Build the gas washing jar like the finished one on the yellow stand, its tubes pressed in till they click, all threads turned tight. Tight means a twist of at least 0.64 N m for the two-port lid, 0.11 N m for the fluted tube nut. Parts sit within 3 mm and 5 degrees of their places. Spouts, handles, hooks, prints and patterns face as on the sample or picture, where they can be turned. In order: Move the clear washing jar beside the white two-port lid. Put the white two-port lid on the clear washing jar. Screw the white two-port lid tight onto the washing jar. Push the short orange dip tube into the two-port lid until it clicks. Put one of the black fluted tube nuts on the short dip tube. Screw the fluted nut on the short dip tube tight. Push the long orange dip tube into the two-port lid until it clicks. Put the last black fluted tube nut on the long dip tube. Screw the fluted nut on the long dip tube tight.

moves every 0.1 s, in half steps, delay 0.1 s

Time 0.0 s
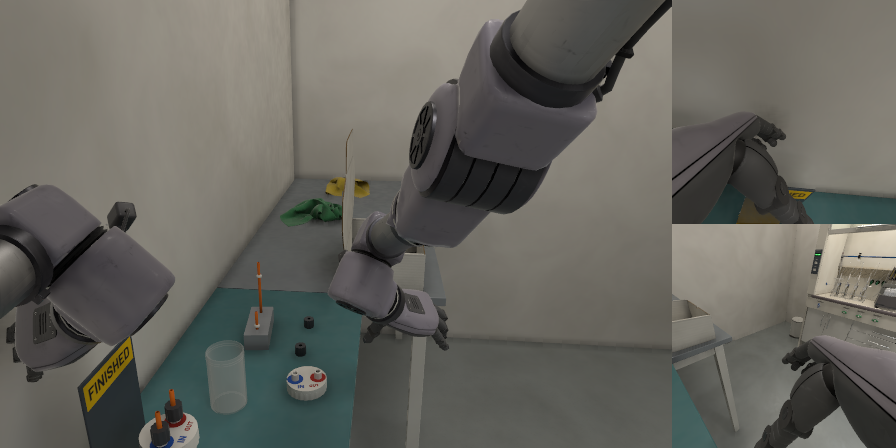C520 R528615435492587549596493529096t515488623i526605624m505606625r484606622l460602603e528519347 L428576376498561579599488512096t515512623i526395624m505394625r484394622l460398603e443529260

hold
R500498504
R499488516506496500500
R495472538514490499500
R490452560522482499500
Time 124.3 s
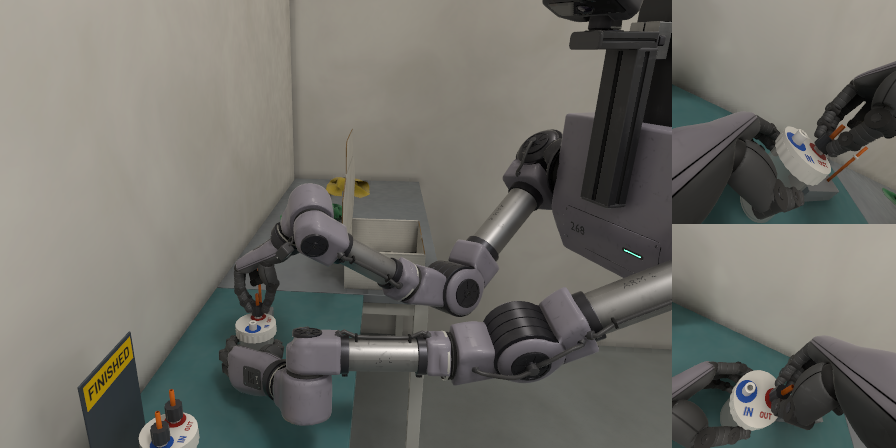C520 R463614454499600499408500540014t514531624i522561626m505560625r488542557l473539552e554606458 L463631448501527596600501499056t515487624i524416626m505415625r486416621l466423609e567600402

R502502498502550498500t504520493i499486495m500491496l500501499 Li498535492r499509499
R502502498500548500500m500492496 Li498535492r499509499
R502502498500548500500 Li498535492r499509499
R502504500500548500500t504523492i499485495m500490496 Li498535492r499509499
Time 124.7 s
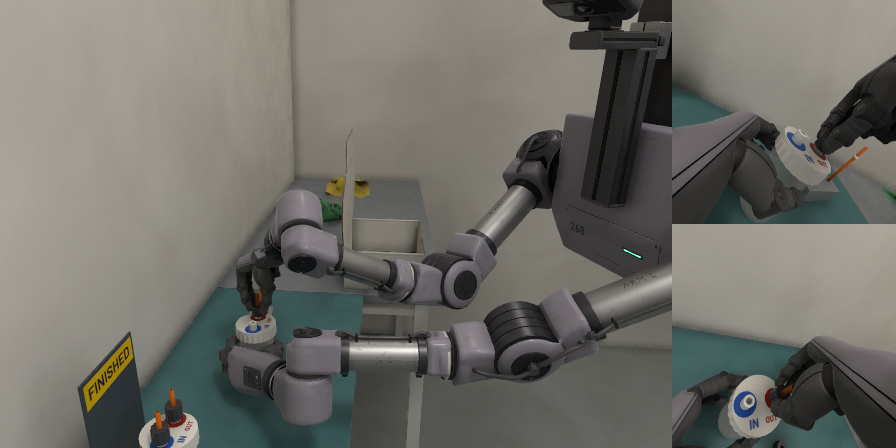C520 R463614454500600500429500570014t514531624i522561626m505560625r488543556l472540551e552601456 L463631448501527596600501499056t515487624i524416626m505415625r486416621l466423609e567600402

R502502500500550500500t504520493i499486495m500491496 Li498535492r499509499
R502502500500550498500t505522493i499486495m500490496 Li498535492r499509499
R502504500500550498500t507524491i499485494m500488495 Li498535492r499509499
R502504500500548500500t508526491i499484494 Li498535492r499509500
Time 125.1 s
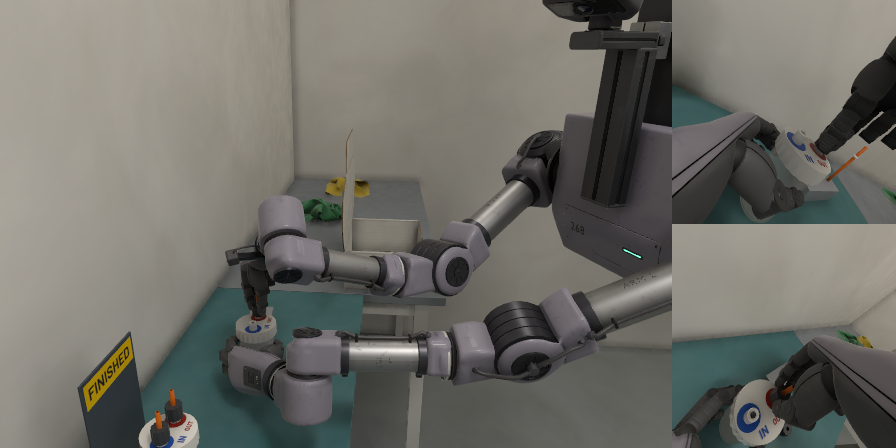C520 R463614454500600500459500591014t512531624i522560626m505561625r488543556l472540550e546593455 L463631448501527596600501499056t515487624i524416626m505415625r486416621l466423609e567600402

R502504498498550500500 Li498535492r499509500
R502502498498550500500t509526490 Li498535492r499509499
R504502500500534498500 Li498535492r499509499
Li498535492r499509499
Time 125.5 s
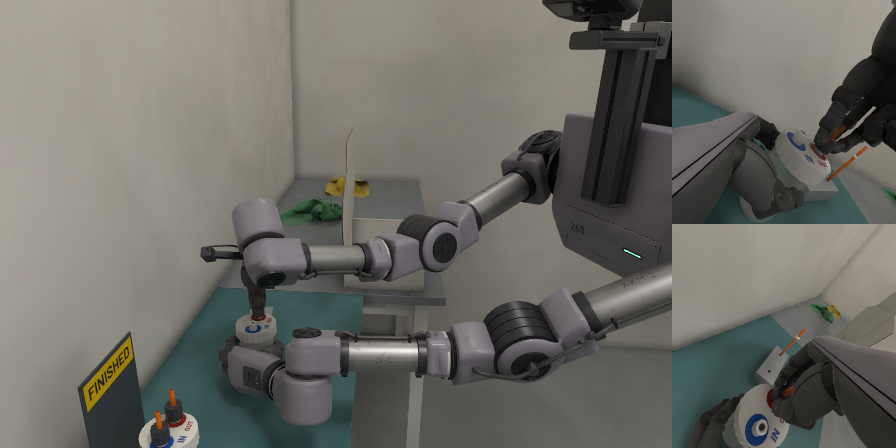C520 R462614454499600500493500600014t513531624i522559625m505561626r488543556l472540550e540581455 L463631448501527596600501499056t515487624i524416626m505415625r486416622l466423609e567600402

Li498535492r499509499
R502502500500498500500 L504502500500500500500i498535492r499509499
Li498535492r499509499
Li498535491r499509499
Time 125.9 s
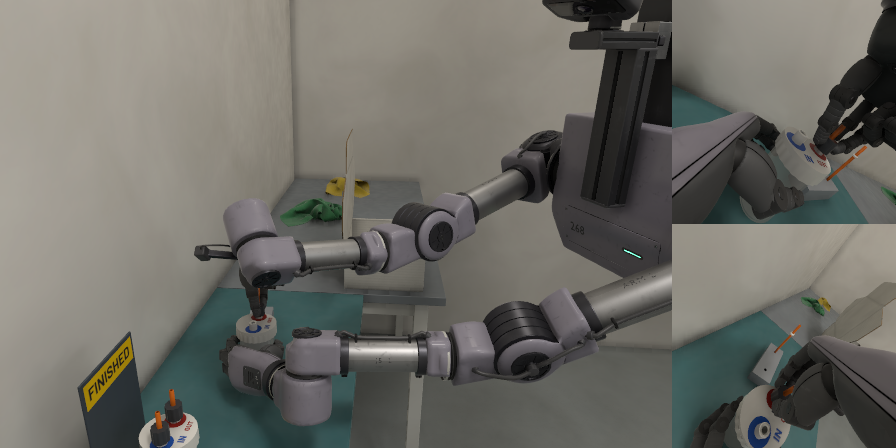C520 R463614454500600501498499600014t513531624i521559625m505561626r488543556l472540550e539577455 L463631448501528596600501498056t515486624i524416626m505415625r486416622l466423609e567600402

L500502500i498535491r499509499
R502502500 Li498535491r499509499
Rt504513496i499493497m500493497 Li498535491r499509499
Rt499500500i500499500m500499500 Li498535492r499509499
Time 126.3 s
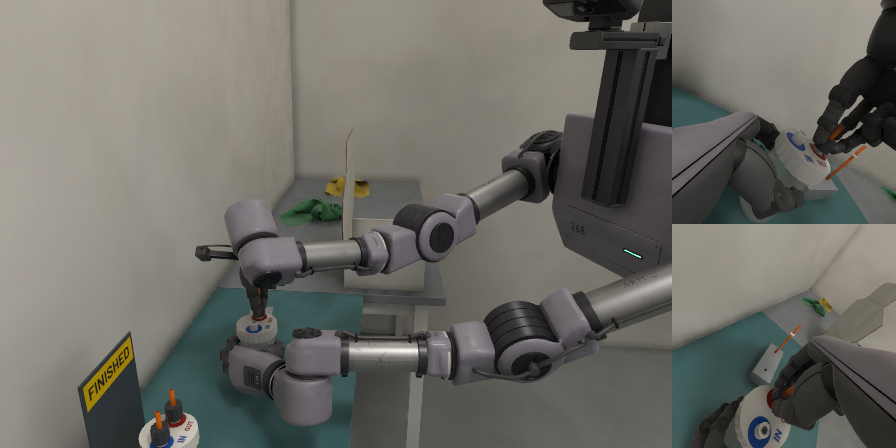C520 R463614454500600501498499600014t513531624i521559625m505561626r488543556l472540550e539578455 L464631448501527596600501498056t515487624i524416626m505415625r486416622l466423609e566600402

Rt500499500i500501500m500501500 Li498535492m499522495r499509499
Li498535492m499522495r499509499
Rt501500500i500501500m500501500 Li498535492m499522495r499509499
Rt501500500i500501500m500501500 Li498535491m499522495r499509499
R500500500t501496500i500505500m500505500 Li498535491m499522495r498509499
Rt502494500i501509500m500506500r500498505l500499504 Li498535492m499522495r498509499
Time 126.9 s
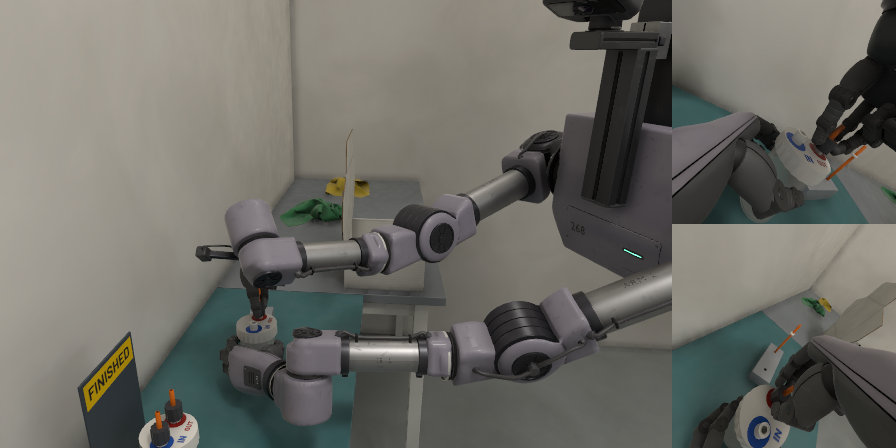C520 R463614454500600500498500600019t513528624i522562626m505564626r488543556l472540550e539578455 L463631448501528596600501498056t515487624i524416626m505415625r486416621l466423609e567600402

Rt502496500m500504500r500499505 Li498535492m499522495r498509499
Rt501500500i500503500r500499505l500499504 Li498535492m499522495r498509499
Rr500499505l500499504 Li498535491m499522495r498509499
R500500500r500499505l500499504 Li498535491m499522495r498509499
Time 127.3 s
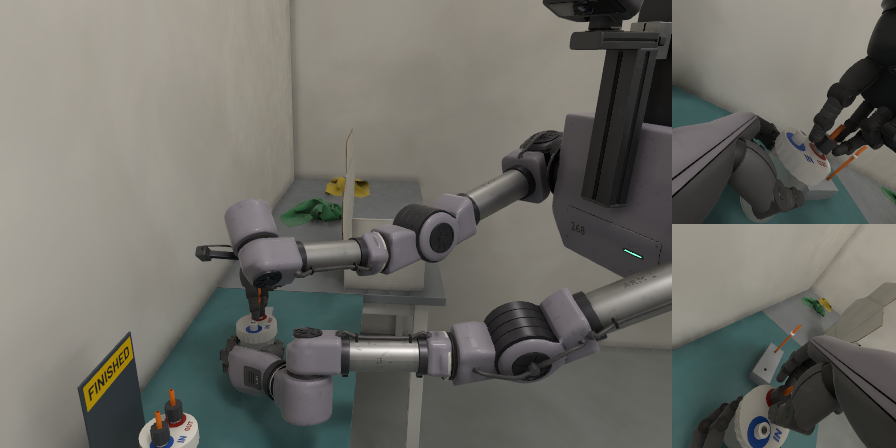C520 R463614454500600500498500600029t515524624i522569626m505568626r488541561l473539555e539578455 L463631448501527596600501499056t515487624i524416626m505415625r486416621l466423609e567600402

Rl500499504 Li498535492m499522495r498509499
Rm500500499 Li498535492m499522495r498509499
R500500500 Li498535492m499522495r498509499
Li498535491m499522495r498509499
R500498500500498500500 Li498535491m499522495r498509500
R500492500500494500500 Li498535492m499522495r498509500
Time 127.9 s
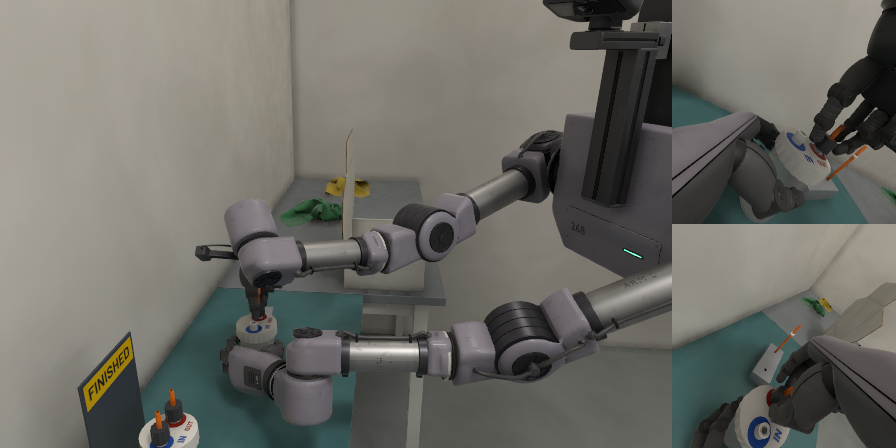C520 R463614454500600500498500600028t515525624i522569626m505568625r489540566l473538559e539577455 L463631448501527596600501499056t515487624i524416626m505415625r486416621l466423609e567600402

R500482500500490500500 Li498535492m499522495r498509499
R500462500500482502500 Li498535492m499522495r498509499
R500448506500472504500 Li498535491m499522495r498509499
R499452526500468512500 L502504500i498535491m499522495r498509499
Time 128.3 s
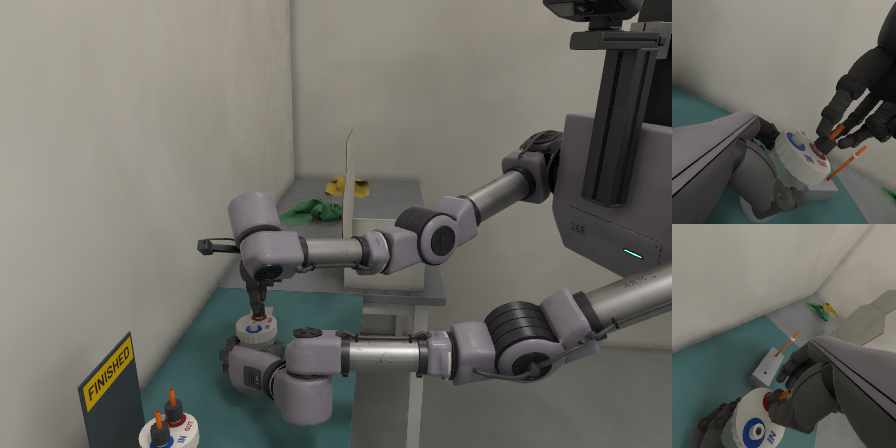C520 R462609454499600500490500600028t515525624i522569626m505568625r489540566l473538559e540580455 L463631448501528596600501499056t515487624i524416626m505415625r486416622l466423609e567600402

R498466550501470520500 Li498535492m499522495r498509499
R497480568501470522500 L502506502500498498500i498535492m499522495r498509499
R497490572501468522500 L502508502i498535492m499522495r498509499
R497494572501468518500 Li498535492m499522495r498509499
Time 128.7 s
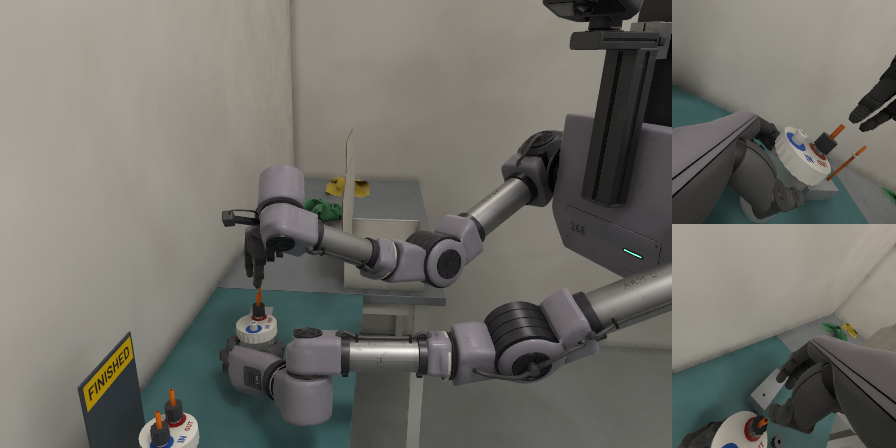C520 R461601463488599499468497595028t515525624i522569626m505568625r489540566l473538559e545593458 L463631448501528596600501499056t515487624i524416626m505415625r486416622l466423609e567600403

R497496568502468512500 L502510500500500496500i498535492m499522495r498509499
R492498562504468500500 Li498535492m499522495r498509499
R490500558506466488500 Li498535492m499522495r498509499
R490502556507466482500 Li498535492m499522495r498509500
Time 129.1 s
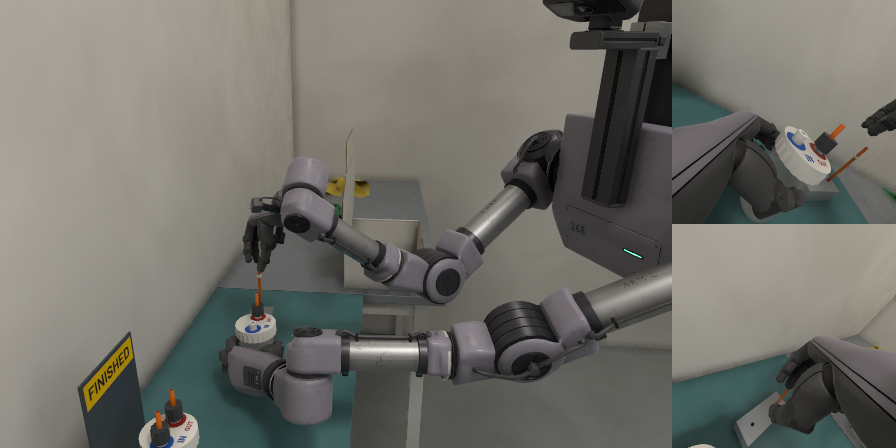C520 R460600477481598496446493584028t515525624i522569626m505568625r489540566l473538559e547604467 L463631448501527596600500499056t516487624i524416626m505415625r486417621l466423609e567600403

R492504554507468482500 L504510502500500498500i498535492m499522495r498509500
R492506552507470484500 Li498535492m499522495r498509499
R494510546505472486500 Li498535492m499522495r498509499
R495512530504478490500 L504510500i498535492m499522495r498509499
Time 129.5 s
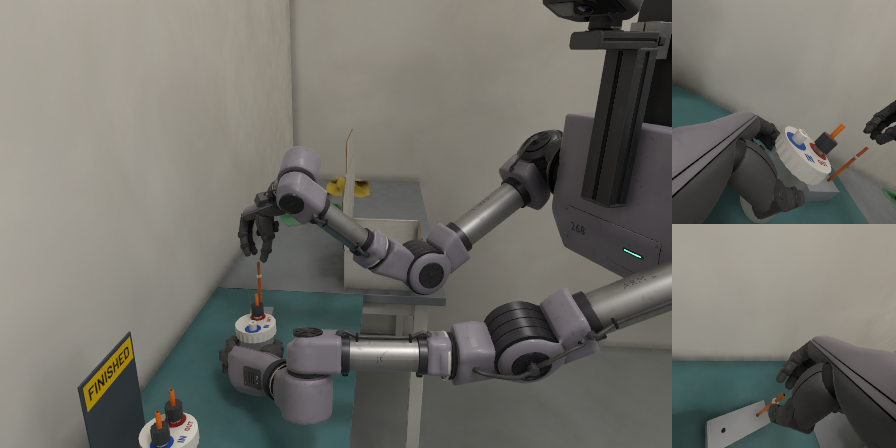C520 R458601489494600498427497569028t515525624i522569626m505568625r489540566l473538559e542604478 L463631448500527596600500500056t516487624i524416626m505415625r486417622l466423609e567600403

R499512516502486494500 Li498535492m499522495r498509499
R500508504502494496500 Li498535492m499522495r498509499
R502504502 Li498535492m499522495r498509499
Li498535492m499522495r498509499
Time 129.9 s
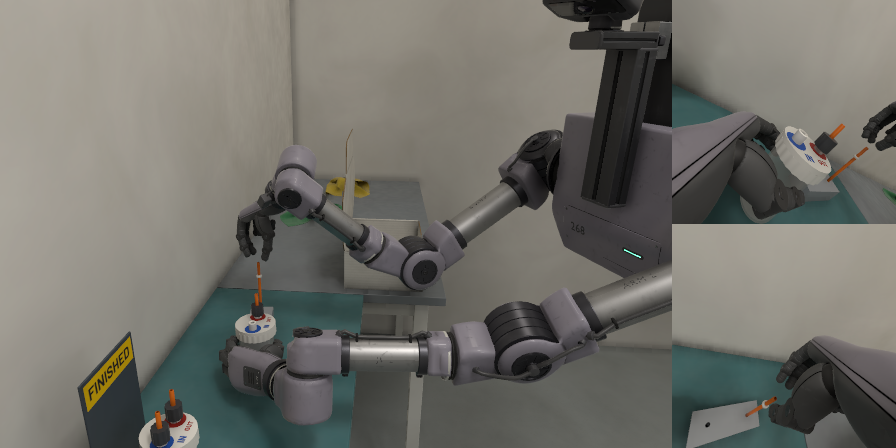C520 R457603493500600500420500560028t515525624i522569626m505568625r489540566l473538559e541605483 L463631448500527596600500500056t516487624i524416626m505415625r486417621l466423609e567600403

Li498535492m499522495r498509499
Li498535492m499522495r498509499
Li498535492m499522495r498509499
R502504500t500503500i500496500m500497500 Li498535492m499522495r498509499
R502512500t500505500i499494500m500496500 Li498535492m499522495r498509500
R502520500i499494500m500496500 Li498535492m499522495r498509500
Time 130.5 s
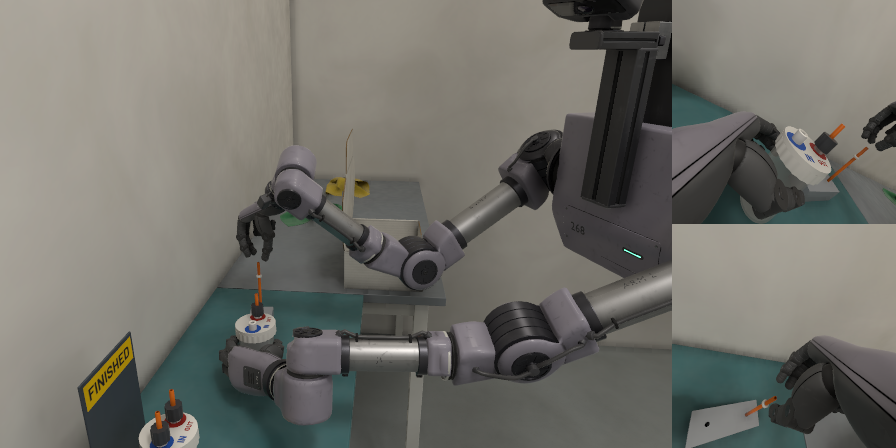C520 R458604493500600500420500560027t515526624i522568626m505568625r489540566l473538559e541605483 L463631448500527596600500500056t516487624i524416626m505415625r486417621l466423609e567600403

R502526500t500504500i499494499m500496500 Li498535492m499522495r498509499
R502528500t500504500i499494499m500496500 Lt505442473i498535491m499522495r498509499
R502528500t500504500i500495500m500496500 Li498535491m499522495r498509499
R500526500t500504500i500496500m500496500 Li498535492m499522495r498509499
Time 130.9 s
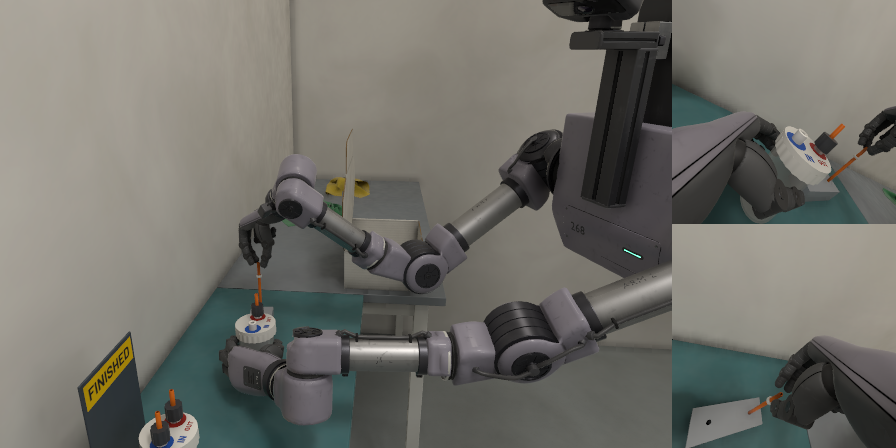C520 R458608493500600500420500560014t515531624i522560625m505562625r489540566l473538559e543607483 L463631448500527596600500500056t516487624i524416626m505415625r486417622l466423609e567600403

R500522500t500504500i500496500m500496500 Li498535492m499522495r498509499
R502514500t500504500i500495500m500496500 Li498535492m499522495r498509499
Rt500504500i500496500m500495500 Li498535492m499522495r498509499
Rt500504500i500496500m500495500 Li498535492m499522495r498509499
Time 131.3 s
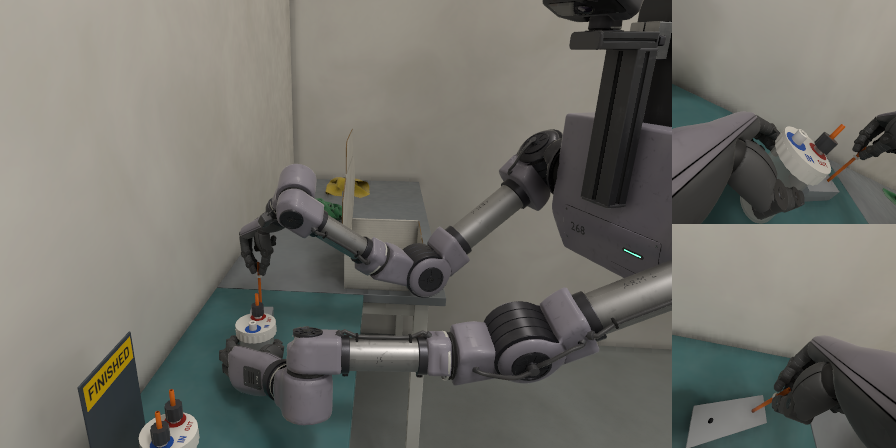C520 R458613493500600500420500560004t515536624i521554625m505557625r489540566l473538559e545609484 L463631448500527596600500500056t516487624i524416626m505415625r486417622l466423609e567600403

Rt500504500m500495500 Li498535492m499522495r498509499
Rt500501500i500499500m500499500 Li498535492m499522495r498509499
Rt501505498i500498499m500499499r500500499l500500499 Li498535492m499522495r498509499
Rt501507497i500497498m500498498r500500497l500500497 Li498535492m499522495r498509500
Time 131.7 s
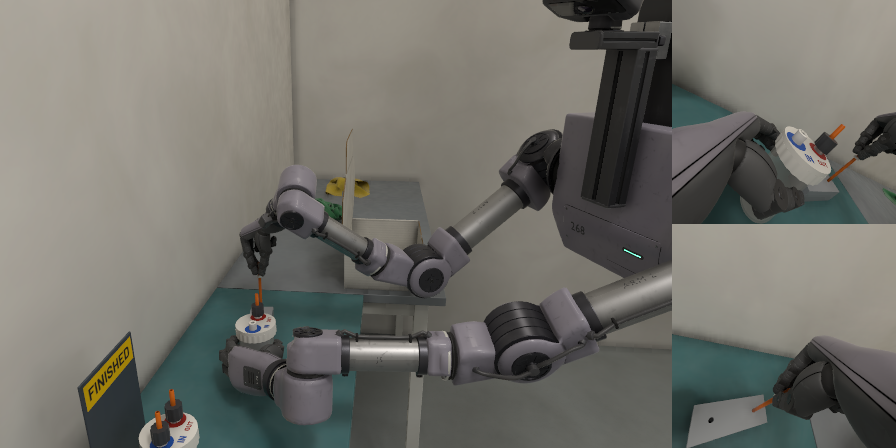C520 R458613493500600500420500560000t515538625i521551626m505554626r489540566l473538559e545610484 L463631448500527596600500500056t516487624i524416626m505415625r486417621l466423609e567600403

Rt501508498i500496499m500496498 Li498535492m499522495r498509500
Rm500495498r500500497l500500498 Li498535492m499522495r498509499
R500496500t500504499i500498500m500496499r500500497l500500498 Li498535492m499522495r498509499
R500484500l500500498 Li498535492m499522495r498509499
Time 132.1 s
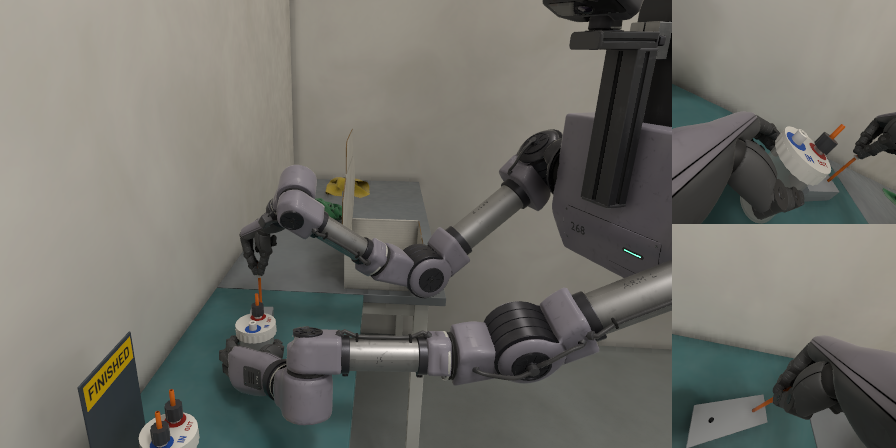C520 R458613493500600500420500560000t515541624i521550625m505554625r489540563l473538557e545610484 L463631448500527596600500500056t516487624i524416626m505415625r486417622l466423609e567600403

R502466500500498500500m500496498r500501498l500501498 Li498535492m499522495r498509499
R502446500500496500500 Li498535492m499522495r498509499
R502428496500488500500 Li498535492m499522495r498509499
R501412486500478500500 Li498535492m499522495r498509499
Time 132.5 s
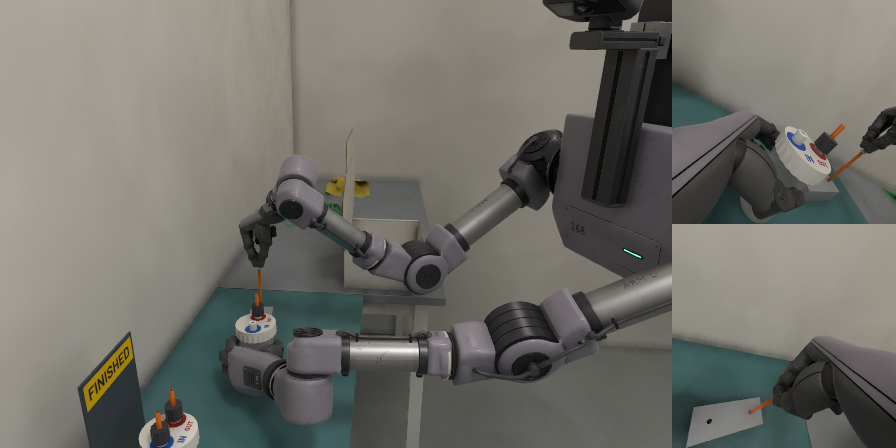C520 R458606493500600500419500559000t515540624i521549625m505553625r488541560l473539554e543606483 L463631448500527596600500500056t515487624i524416626m505415625r486417621l466423609e567600403

R503406472500470500500 Li498535492m499522495r498509499
R504410456500468500500 Li498535492m499522495r498509500
R508420438500468500500 Li498535492m499522495r498509500
R509434424500468500500 Li498535492m499522495r498509499
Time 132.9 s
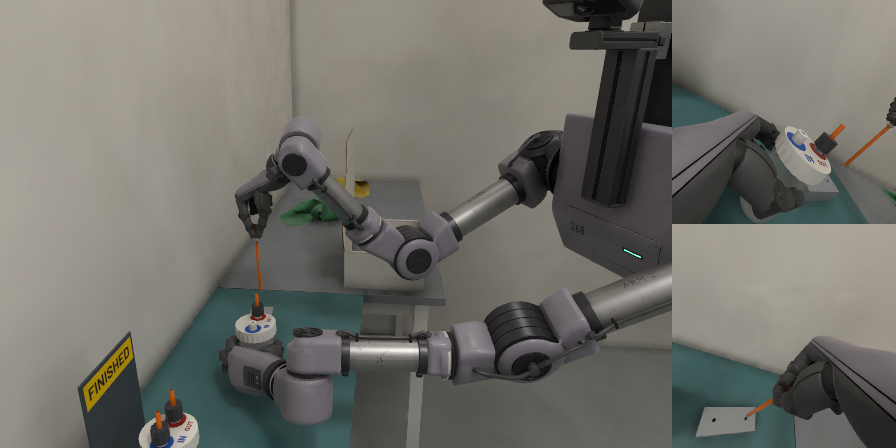C520 R458587487500600500409500542000t515540624i521549625m505553625r488541560l473539554e537597480 L463631448500527596600500500056t516487624i524416626m505415625r486417621l466423609e567600403

R509446416500466500500 Li498535492m499522495r498509499
R511454410500466498500 Li498535492m499522495r498509499
R510460408498466498500 Li498535492m499522495r498509499
R510466408498464500500 Li498535492m499522495r498509499
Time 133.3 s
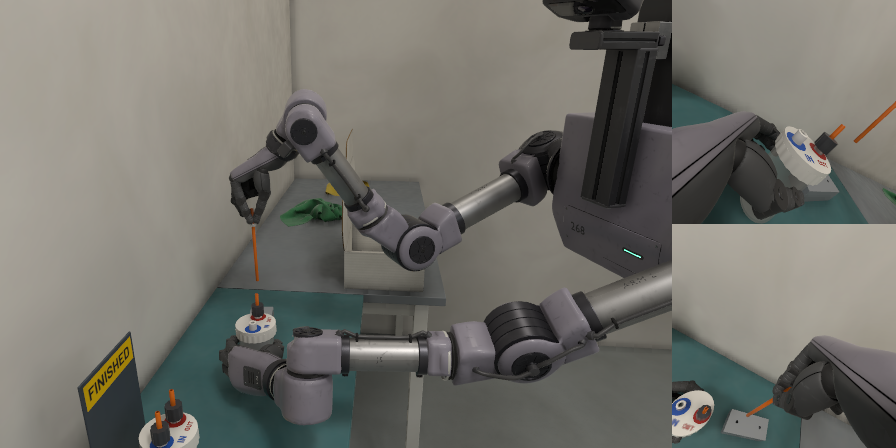C520 R460574467500600500401500515000t515540624i521549625m505553625r488541560l473539554e536585466 L463631448500527596600500500056t515487624i524416626m505415625r486417622l466423609e567600403

R509480412500464500500 Li498535492m499522495r498509499
R510494408500464500500t499505498i500500499 Li498535492m499522495r498509499
R509518420498466500500 Li498535492m499522495r498509499
R508544444498468500500 Li498535492m499522495r498509499
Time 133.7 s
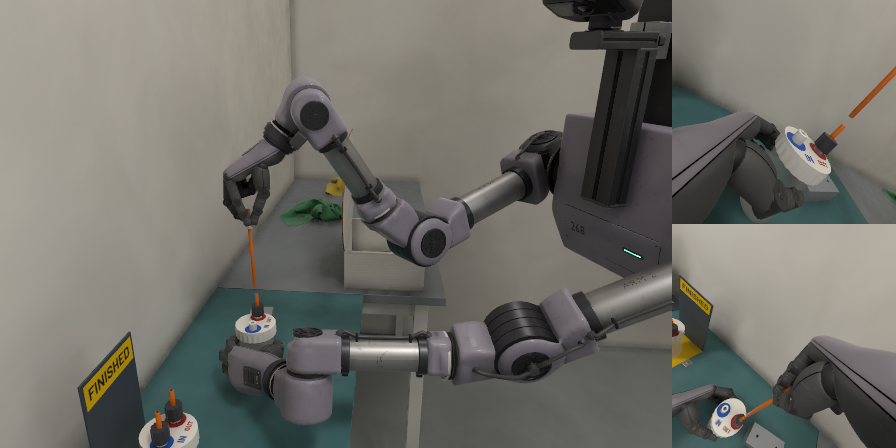C520 R462570451500600501400500493000t515540624i521549625m505553625r488541560l473539554e538582459 L463631448500527596600500500056t515487624i524416626m505415625r486417621l466423609e567600403

R505554470500474500500i500499500m500496498 Li498535491r498509500
R504544488500484500500r500500499l500500499 Li498535492m499522495r498509500
R500526496m500495498 Li498535492m499522495r498509499
R500510502498498500500 Li498535491r498509499
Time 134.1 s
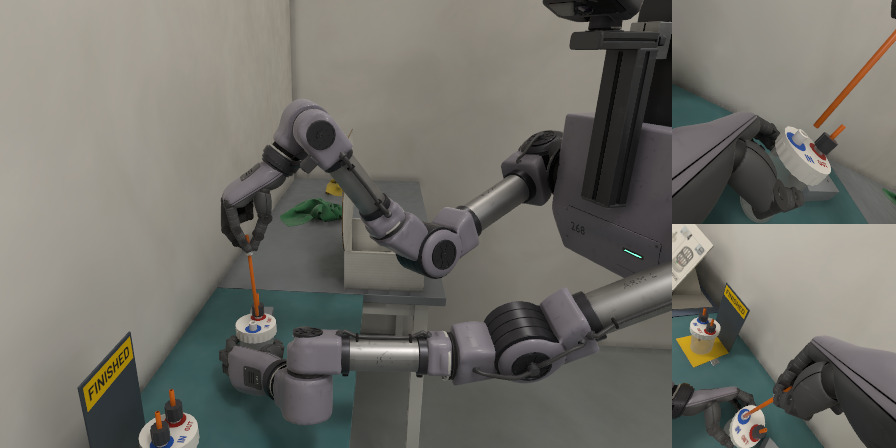C520 R463579442500600500403500474000t515540624i521550625m505554625r488541559l473539554e542587457 L463631448500527596600500500056t515487624i524416626m505415625r486416622l466423609e567600403

Li498535491r498509499
Li498535492m499522495r498509499
Li498534492m499522495r498509499
R502502500502500502500t499506498m500495497r500501499 Li498535492m499522495r498509499
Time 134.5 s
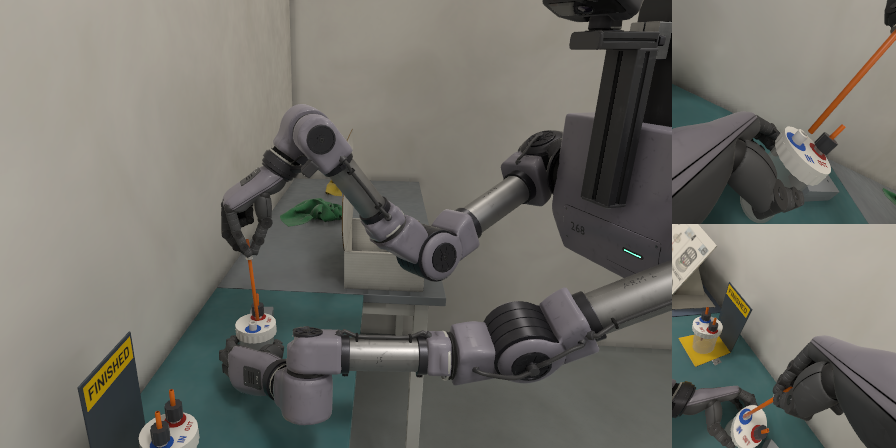C520 R463580442500600500404500473000t515540624i521550625m505553625r488541559l473539553e542588458 L463631448500527596600500500056t515487624i524416626m505415625r486416622l466423609e567600403

R502504500504500506500l500501499 Li498535491r498509499
R502506500504500510500 Li498535492m499522495r498509500
R502506500504500510500 Li498535492m499522495r498509500
R502504500502500508500 Li498535492m499522495r498509499
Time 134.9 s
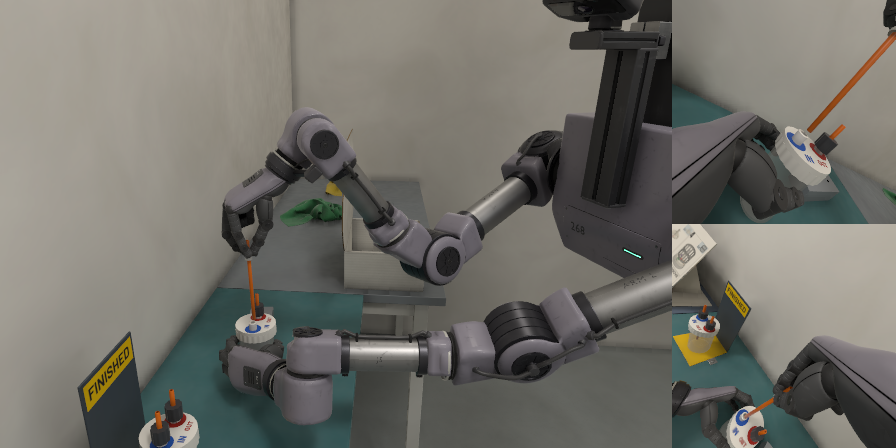C520 R463581443495600502404496473000t514540624i521550625m505553625r488542558l472540552e543590456 L463631448500527596600500500056t515487624i524416626m505415625r486416622l466423609e567600403

R502502500 Li498535491r498509499
Li498535491r498509499
Li498535492m499522495r498509499
Li498535492m499522495r498509499
R502502500 Li498535492m499522495r498509499
R504504498 Li498535491r498509499
R506506496 Li498535491r498509500
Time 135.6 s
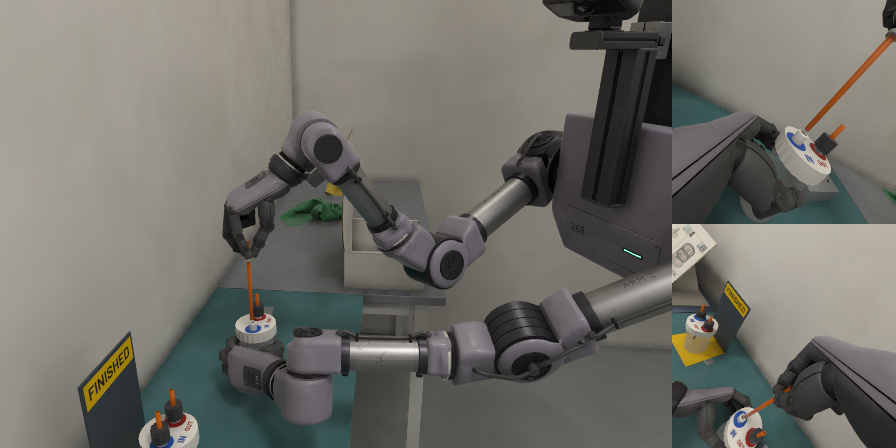C520 R463581443493600503404494473000t514540624i521550625m505553625r488542558l472540552e545591456 L463631448500527596600500500056t515487624i524416626m505415625r486416621l466423609e567600403

R504510498 Li498535492m499522495r498509500
R502512500 Li498535492m499522495r498509499
R500512500 Li498535491r498509499
R500512500 Li498535491r498509499
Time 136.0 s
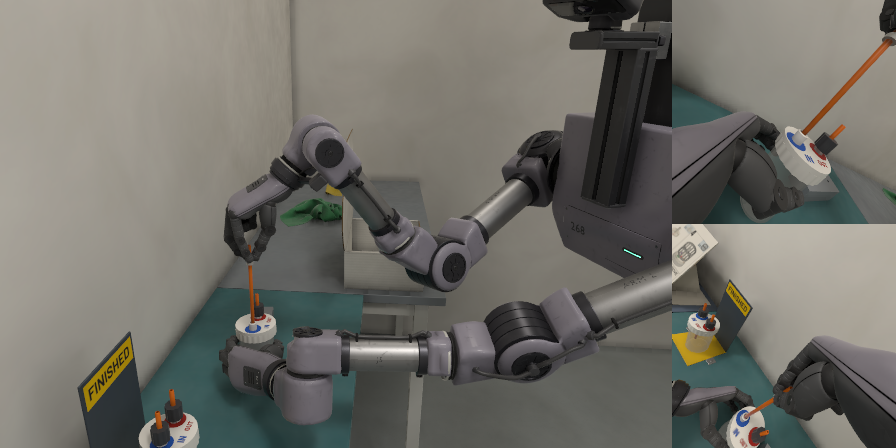C520 R464583442493600503404494473000t514540624i521550625m505553625r488542558l472540552e546593455 L463631448500527596600500500056t515487624i524416626m505415625r486416622l466423609e567600403

R502512500 Li498535492m499522495r498509499
R502510500 Li498534492m499522495r498509499
Li498535492m499522495r498509499
Li498535491r498509499
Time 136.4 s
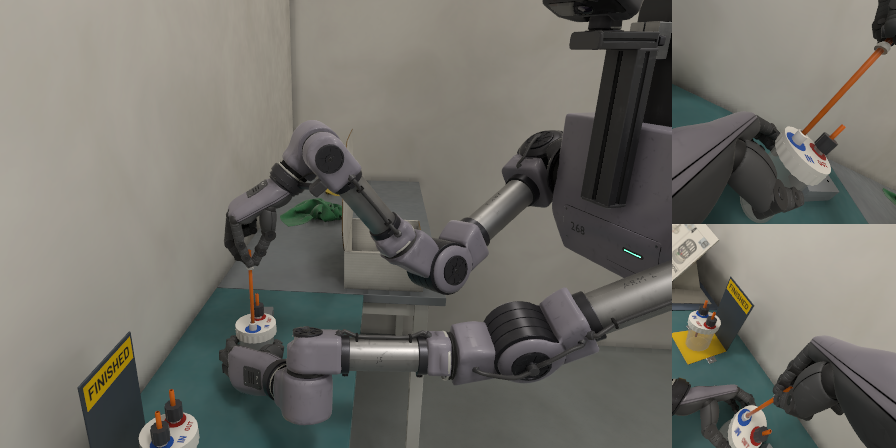C520 R463585442493600503404494473000t514540624i521550625m505554625r488542558l472540552e547594455 L463631448500527596600500500056t515487624i524416626m505415625r486416621l466423609e567600403

Li498535491r498509500
Li498534492m499522495r498509500
R500508500 Li498534492m499522495r498509499
R500524502 Li498535491r498509499
R500548504 Li498535491r498509499
R500572504 Li498535492m499522495r498509499
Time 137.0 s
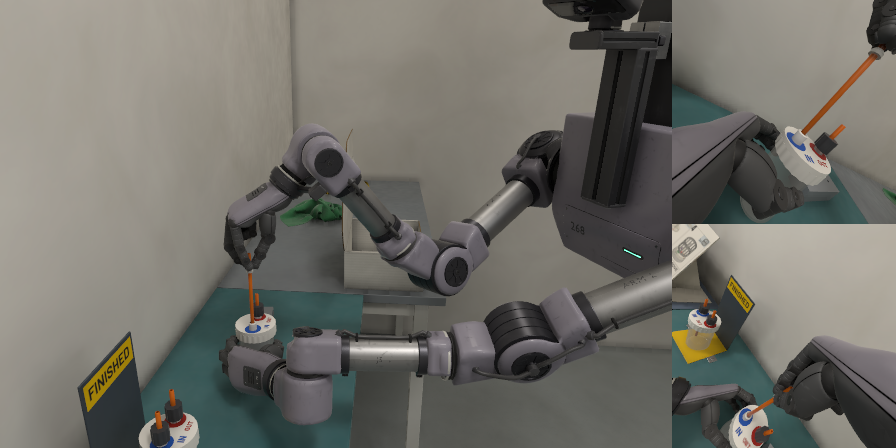C520 R463587442493600503404494473000t514540624i521550625m505554625r488542558l472540552e547595456 L463631448500527596600500500056t515487624i524416625m505415625r486416622l466423609e567600403

R500588502 Li498534492m499522495r498509499
R500590500 Li498534492m499522495r498509499
R502580500 Li498535492m499522495r498509499
R502560500 Li498535492m499522495r498509500
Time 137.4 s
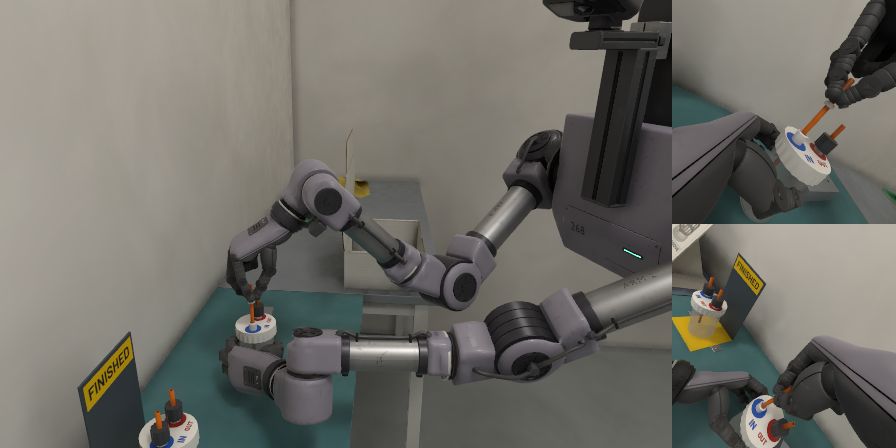C520 R463604442493600503404494473000t514540624i521550625m505554625r488542558l472540552e553604457 L463631448500527596600500500056t515487624i524416626m505415625r486416621l466423609e567600403

R502540502 Li498535492m499522495r498509500
R502528502 Lt507442473i498535491r498509499
R504526500t501506499m500495498 Li498534491r498509499
R508534502 Li498534492m499522495r498509499
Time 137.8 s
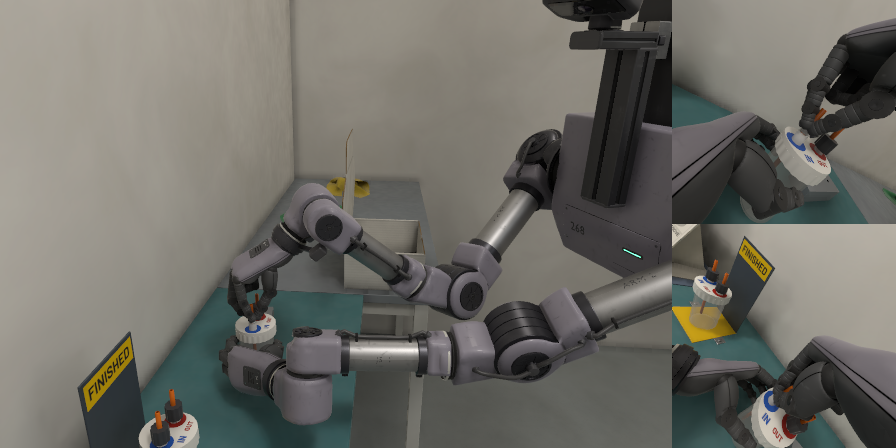C520 R463612443492600502404493473000t514540624i521549625m505553624r488542558l472540552e557609458 L463631448500527596600500500056t515487624i524416626m505415625r486416622l466423609e567600403

R508538502t501507498i500498499m500497500 Li498534492m499522495r498509499
R510546502502500496500 Li498534492m499521495r498509499
R512548502 Li498534492m499521495r498509500
R512548502 Li498534492m499521495r498509500
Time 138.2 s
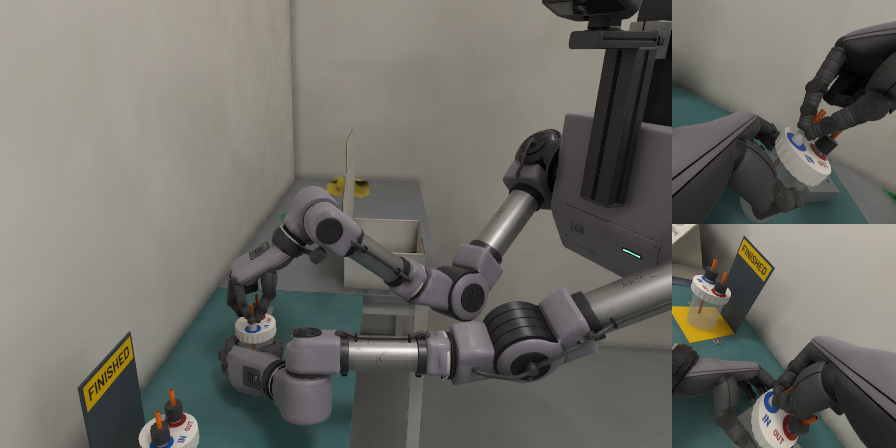C520 R462613443490599502404491474000t515538625i520548624m505551622r488542558l472540552e558610458 L463631448500527596600500499056t515487624i524417625m505416625r486417621l466423609e567600403

R512538502 Li498534492m499521495r498509500
R510522502 Lt506441473i498534492m499521495r498509499
R510506500 Li498534492m499521495r498509499
R508494500 Li498534492m499521495r498509499
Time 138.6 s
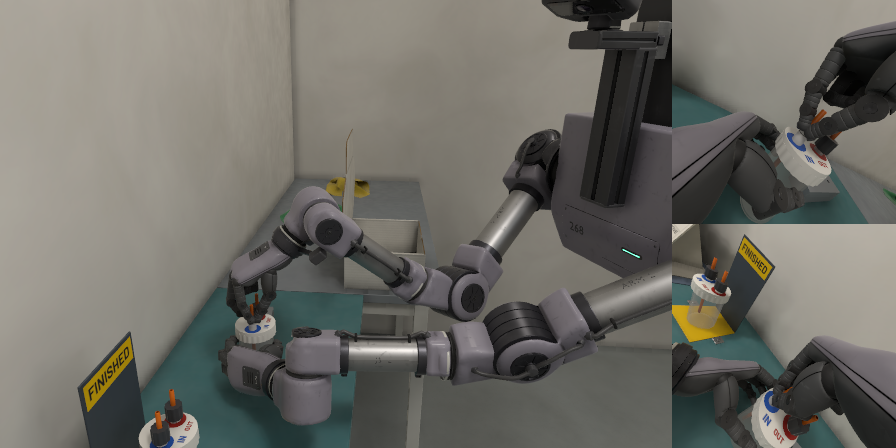C520 R462613443491600503404492473000t516539624i521549624m505552622r488542558l472540552e557609458 L463631448500527596600501500056t515487624i524417625m505416625r486417622l466423609e567600403

R506490500 Li498534492m499521495r498509499
R502492500 Li498534492m499521495r498509499
Rt500504499i500498500m500495498 Li498534492m499521495r498509499
Rt501506498 Li498534492m499521495r498509499
